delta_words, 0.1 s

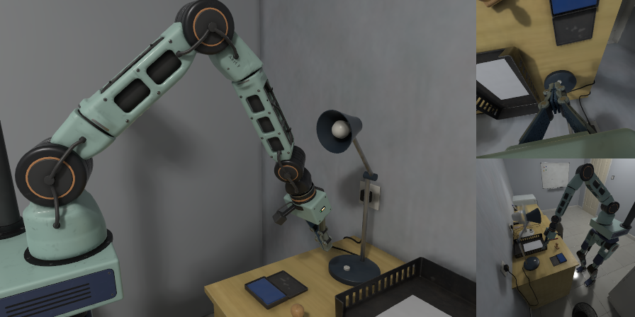R 220 465 838, 38 88 27, -59 1 81, 0. Camera 613, -1 26 97, 100 3 0

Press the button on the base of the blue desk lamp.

R right 37 down 31 away 31 tipaway 1 tipright 1
